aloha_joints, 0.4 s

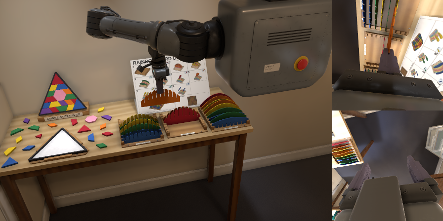R joints -26 136 17 101 -65 36 127, 465 -437 411, 0 0 -100, 0 -100 0, 94. L joints 100 54 -116 117 -71 -3 60, 413 280 200, 1 0 -100, 100 -2 1, 1. Torso joints 656. Base. Camera -777 505 840, 83 -18 -53, -23 -97 -4
[1.743, 0.941, -2.021, 2.039, -1.247, -0.053, 1.052, 0.01, -0.453, 2.365, 0.303, 1.762, -1.128, 0.626, 2.215, 1.00, 0.656, 0.000, 0.000, 0.000]

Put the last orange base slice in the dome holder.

[1.636, 0.712, -2.000, 2.078, -1.205, -0.142, 1.313, 0.00, -0.449, 2.367, 0.303, 1.760, -1.131, 0.632, 2.213, 1.00, 0.654, 0.000, 0.000, 0.000]
